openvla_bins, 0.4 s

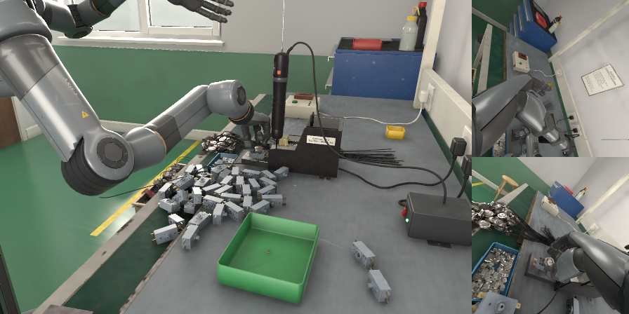R 49 -28 1028, 11 85 52, 56 -49 67, 30, tips 17 41 123, 27 87 125, 6 87 124, -13 40 67. L -53 -426 1001, 77 40 -50, -52 -6 -85, 96, tips 17 13 122, 29 -106 123, 6 -107 125, -18 -107 121. Camera 431, 0 -92 -39

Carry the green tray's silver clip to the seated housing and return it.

116 102 119 128 128 128 78 128 128 128 128 128 128 128 128 128 128 128 128 128 128 128 128 128 128 255 128 128 128 128 128 128 128 128 128 128 128 128
